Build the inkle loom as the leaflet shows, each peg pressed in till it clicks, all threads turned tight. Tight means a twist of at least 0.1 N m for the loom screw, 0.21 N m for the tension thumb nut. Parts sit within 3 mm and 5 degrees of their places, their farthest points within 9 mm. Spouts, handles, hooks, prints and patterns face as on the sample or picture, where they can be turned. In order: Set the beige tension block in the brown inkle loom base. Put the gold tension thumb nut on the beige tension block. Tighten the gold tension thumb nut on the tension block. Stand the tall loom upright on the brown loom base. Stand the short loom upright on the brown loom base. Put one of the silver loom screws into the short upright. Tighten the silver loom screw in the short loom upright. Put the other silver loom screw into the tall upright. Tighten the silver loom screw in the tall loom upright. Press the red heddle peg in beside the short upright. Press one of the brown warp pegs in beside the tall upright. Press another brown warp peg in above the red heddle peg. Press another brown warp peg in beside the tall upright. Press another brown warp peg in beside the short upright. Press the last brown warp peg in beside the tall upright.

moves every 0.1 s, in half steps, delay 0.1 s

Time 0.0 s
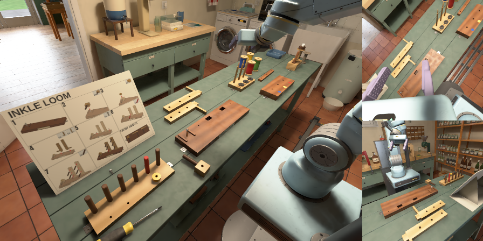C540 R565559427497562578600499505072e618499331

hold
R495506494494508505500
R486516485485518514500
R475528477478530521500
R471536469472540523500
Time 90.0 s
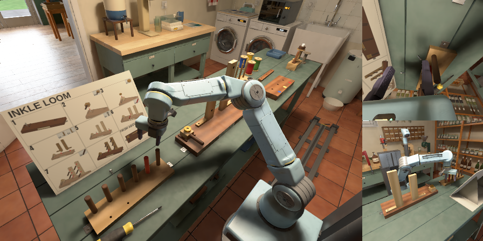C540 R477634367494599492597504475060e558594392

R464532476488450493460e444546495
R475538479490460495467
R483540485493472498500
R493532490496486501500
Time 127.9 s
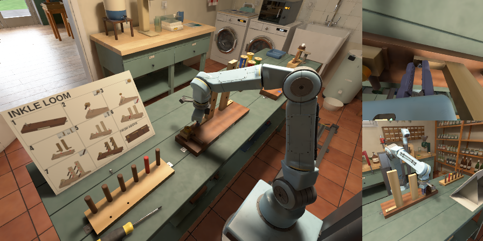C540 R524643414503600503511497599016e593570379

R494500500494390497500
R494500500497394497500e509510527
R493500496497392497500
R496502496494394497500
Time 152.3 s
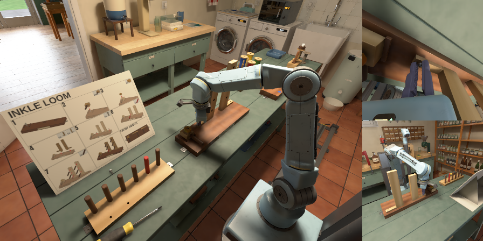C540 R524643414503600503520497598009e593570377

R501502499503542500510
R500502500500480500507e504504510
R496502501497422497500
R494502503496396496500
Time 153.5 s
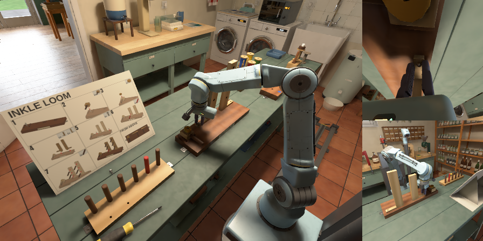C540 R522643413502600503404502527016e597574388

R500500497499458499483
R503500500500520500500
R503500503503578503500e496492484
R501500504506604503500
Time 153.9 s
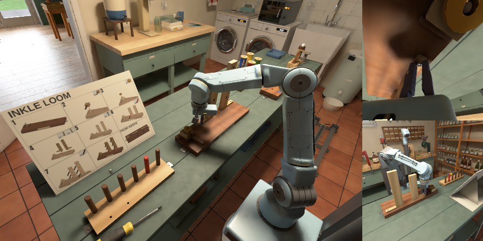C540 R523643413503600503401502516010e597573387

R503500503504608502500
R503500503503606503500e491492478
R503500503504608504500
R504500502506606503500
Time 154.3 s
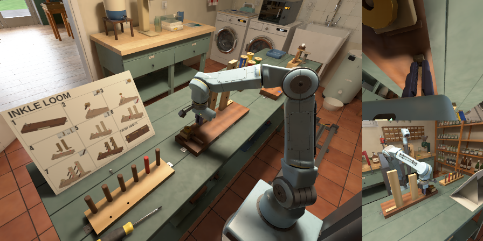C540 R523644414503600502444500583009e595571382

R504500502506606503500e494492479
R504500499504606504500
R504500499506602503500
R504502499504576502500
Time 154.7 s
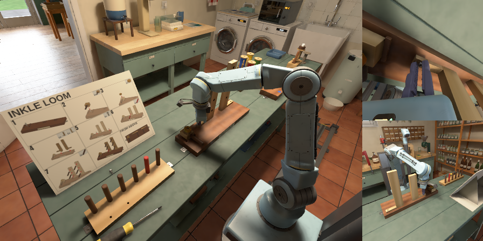C540 R524643414502600503520497598009e593570377

R501502499501550501500
R501502499500524500500
hold
R500502500
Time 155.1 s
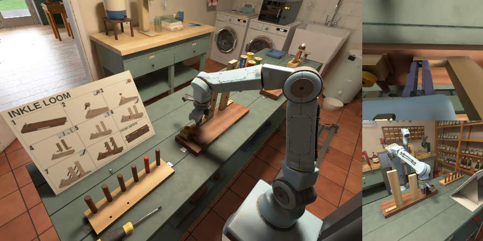C540 R525643414502600502551497586009e592569376

hold
R500502500501492499510
R499502501499458499508e505504514
R496502501497420497500
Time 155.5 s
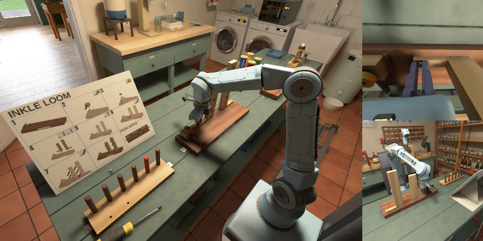C540 R525643414503600503545496589015e593569377

R494502503497402497500
R494502503497398497500e508510526
R494502500494398497500
R494502500494400497500
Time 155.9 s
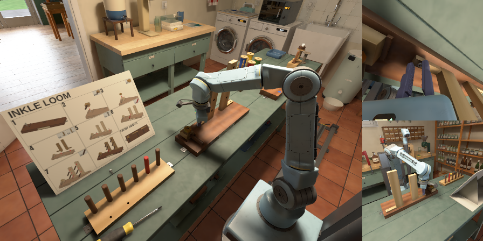C540 R523643414502600503476498597017e594571382

R496500498497398497500
R496500498497400497500e509510524
R496500496497400497500
R499502496497406497500
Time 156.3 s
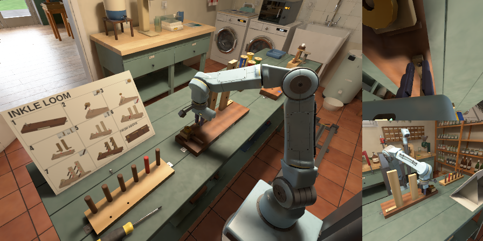C540 R522644414502600503416501554017e596573386

R500500494497426497500e508508517
R503500497499460499483
R503500500500522500500
R501500501503580503500
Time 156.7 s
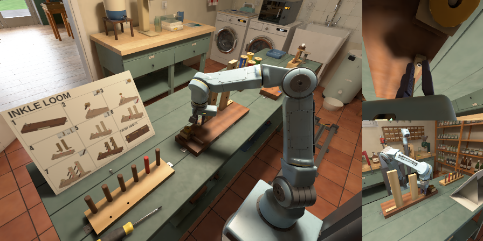C540 R523643413502600503401502515011e597574388

R503500503504606502500e491490478
R503502503504610502500
R503502503504608504500
R503502503504602504500
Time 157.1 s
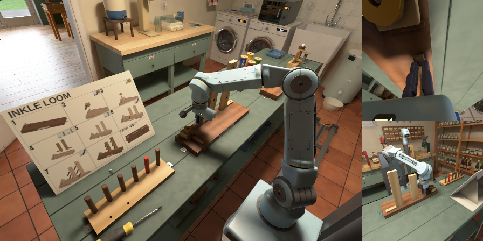C540 R523643414503600503440500580009e595571382

R501502501501564501500e496496490
R500502500500524500500
hold
hold
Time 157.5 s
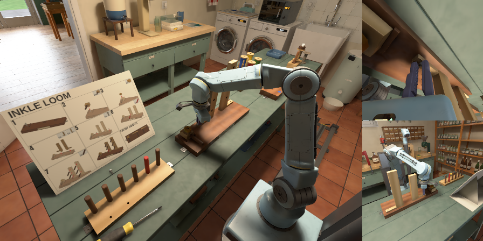C540 R524643414503600502474498597009e594571381

R503502500501542501500
R503502500504586502500
R504502499506604503500e495494480
R503502497506598503500
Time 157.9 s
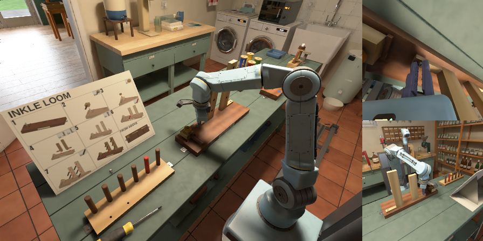C540 R524643414503600503515497599009e593570378

R501502499503560503500
R501502499501522501500
R500502500500504500500
hold
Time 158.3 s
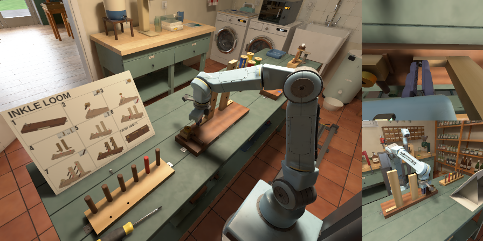C540 R525643414502600503550496587009e593569376

hold
R500502500500500500510
R501502501500500500508
hold
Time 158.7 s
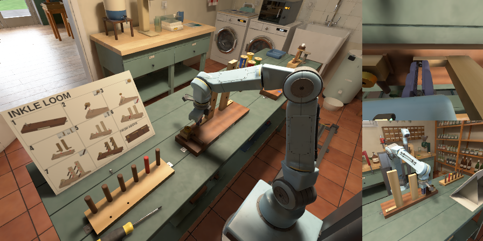C540 R525643414503600503551496586013e593569376

hold
R501492501
R500482500500498500500
R488462487499496501500
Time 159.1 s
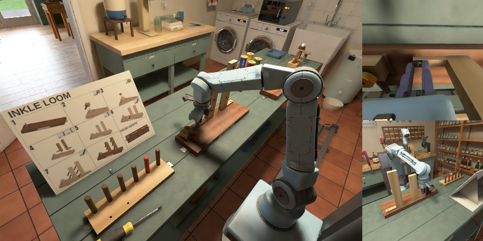C540 R525642414503600503550496586017e593569375

R474444472497492503500
R459424459494482505500
R445414450493472510500e492500497
R434416447490468512500
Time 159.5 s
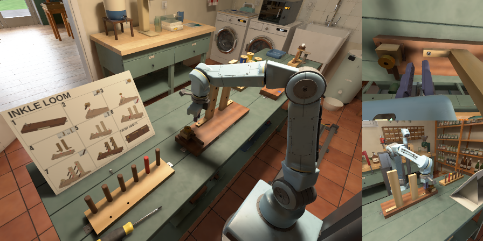C540 R518629407499600500541500591017e592568373

R424422442490466515500
R414440438491464517500
R407460436492462515500
R400486435494462517500
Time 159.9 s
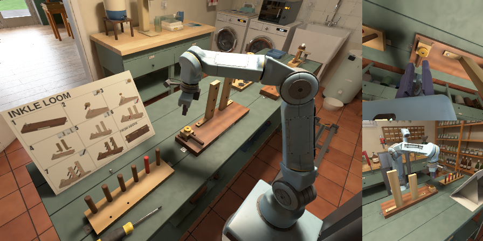C540 R501613394489599492516510598017e583572376

R396508433494462520515e434536526
R400528435494464520500e434538526
R401544439495466518500e434540521
R403552437497466520500e433542516
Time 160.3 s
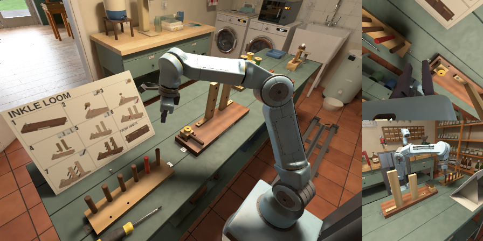C540 R480616380480596483487515598032e568580381

R407558442498466521500e436546514
R407564442498466524500e436550511
R407564442498466524500e435554509
R410562442501462527500e435558509
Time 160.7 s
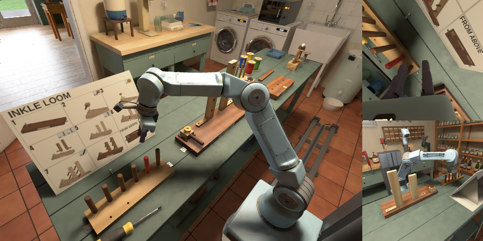C540 R459628368470592475461512591032e554590383

R413564442500460530500
R428560452499468525500
R449550466501480518500
R468538478501490510500
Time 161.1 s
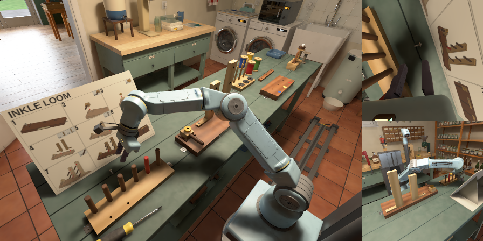C540 R443641357461586467438502578032e542602383

R485526487
R493516493
R494510497
R496506498
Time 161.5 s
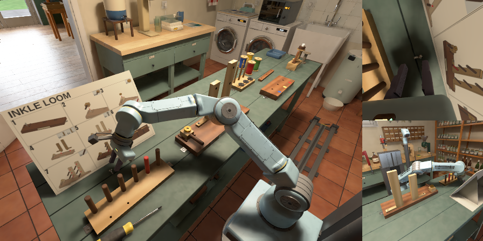C540 R439646354460585466436500577032e540604383

R499504499
hold
hold
hold
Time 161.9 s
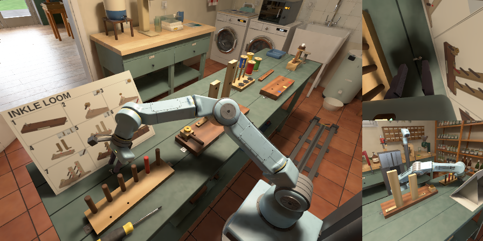C540 R439647354460585466436500577032e540604383

R493514493500496503500
R486528488
R486530485
R493518487500498500500
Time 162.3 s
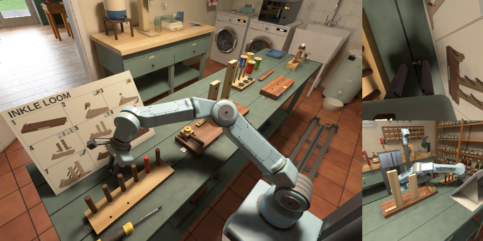C540 R437651352459585465435500576032e538607382

R499508493
hold
hold
R500500500500500500468
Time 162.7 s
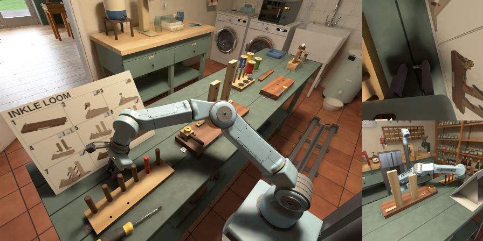C540 R437652351460585465434500575032e537607382

hold
hold
hold
hold
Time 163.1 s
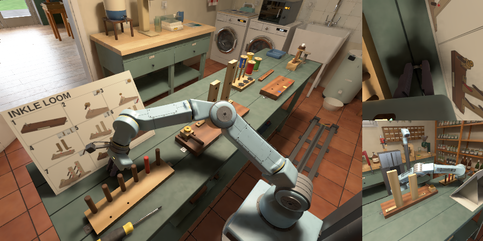C540 R437652351460585465434500575020e537607382

hold
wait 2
R500494500
R500484500
R500468506508490503500
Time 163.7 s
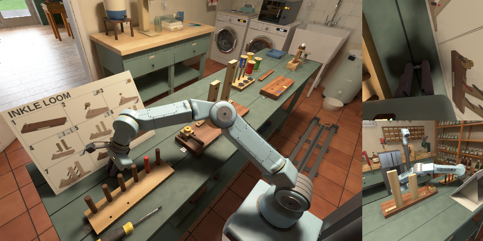C540 R437651351460585465434500575020e538607382

R500458511515478508500
R501460516524468511500
R499468520529460511500e495500489
R499472520532454511500
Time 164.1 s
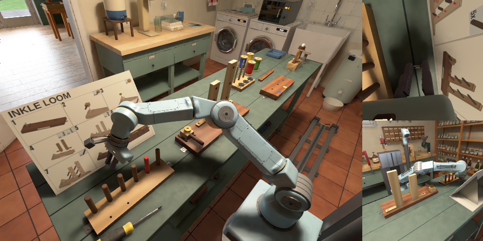C540 R437643354461587470422486561020e537605379

R502476523532454511500
R506478521531454509500
R505480523531452509500
R506482521529452508500
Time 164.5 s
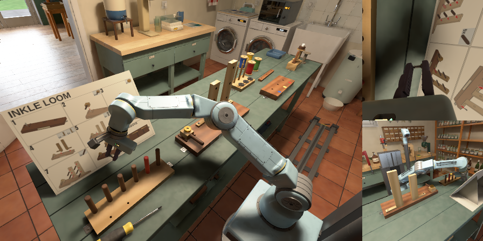C540 R438638359463590477408469526020e537604376

R509482524531452507500
R512484524530452505500
R515486522530452505500
R518488522530452505500
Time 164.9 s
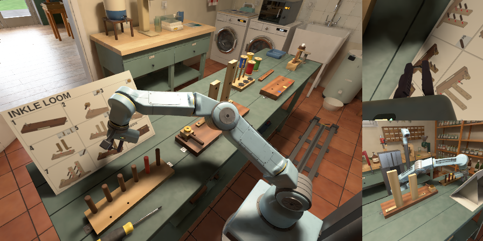C540 R440634363465593485408463484020e538602375

R521488522530452502500e514490509
R522492521528452501500
R525496518527452499500
R529496516528452498500
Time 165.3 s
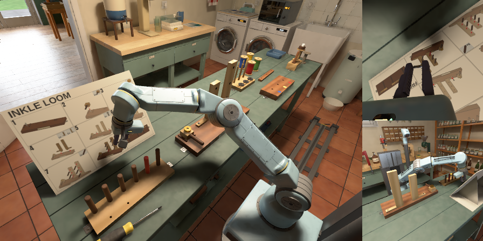C540 R444632368467594493423469445020e542599378

R531496515528450498500
R535498514527450497500
R538500511526450495500
R541502508527450494500
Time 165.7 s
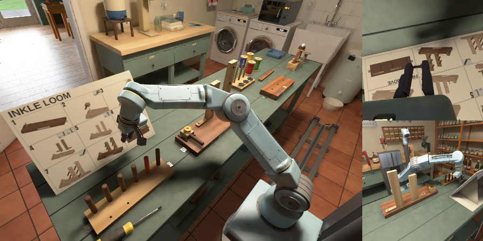C540 R451632371470595502448485416020e548594379

R542502507527450494500
R545504504526450492500e536476512
R547506503524452491500e536478512
R550508500524452491500
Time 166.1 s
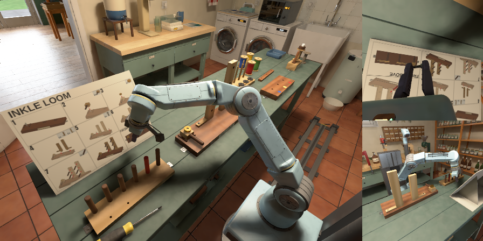C540 R461633372472596510484505402020e556588382

R551508496524452491500
R553508495524450488500
R554508493525452485500
R555510492525452485500
